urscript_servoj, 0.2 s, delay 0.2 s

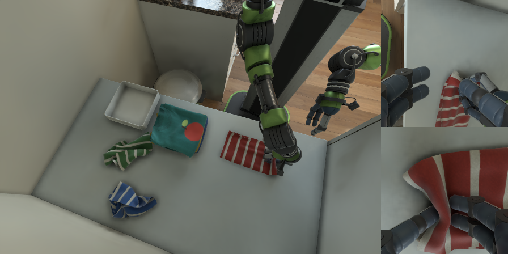R joints -35 8 75 35 -66 110, 422 82 15, 1 -4 -100, 9 -100 4, 10, tips 0 -13 143, 12 14 144, -12 13 144. L joints -65 -43 124 -66 -71 -89, 283 149 127, 42 6 -91, 90 14 42, 34, tips 0 26 145, 12 -25 147, -12 -25 147. Torso joints 768. Base. Camera 709 -109 831, -32 -20 -93, -43 90 -5
servoj([-0.6085, 0.1330, 1.3059, 0.6148, -1.1483, 1.9152]) # right
rq_move(235) # right
set_thumb([0.000, -0.013, 0.143]) # right
set_index([0.012, 0.014, 0.144]) # right
set_middle([-0.012, 0.013, 0.144]) # right
servoj([-1.1306, -0.7421, 2.1618, -1.1598, -1.2466, -1.5505]) # left
rq_move(187) # left
set_thumb([0.000, 0.026, 0.145]) # left
set_index([0.012, -0.025, 0.147]) # left
set_middle([-0.012, -0.025, 0.147]) # left
set_torso([0.768])
set_base([0.000, 0.000, 0.0000])

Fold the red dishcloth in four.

servoj([-0.6026, 0.1289, 1.3077, 0.6043, -1.1549, 1.9146]) # right
rq_move(209) # right
set_thumb([0.000, -0.018, 0.145]) # right
set_index([0.012, 0.018, 0.146]) # right
set_middle([-0.012, 0.018, 0.146]) # right
servoj([-1.1273, -0.7419, 2.1621, -1.1593, -1.2439, -1.5525]) # left
